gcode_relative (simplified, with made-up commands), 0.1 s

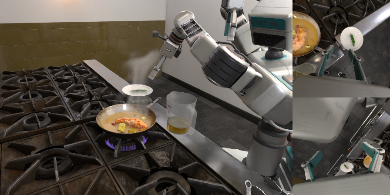R 339 54 327, 0 0 -100, 0 100 0, 144. L 649 129 159, 48 -11 -87, -2 -99 11, 59. Camera 459 1070 465, 21 -89 -41, -97 -24 3

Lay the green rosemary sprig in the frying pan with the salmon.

T2 G91 G1 X13.6 Y-14.5 Z-8.5 A0.3 B2.4 C3.2 S56.5
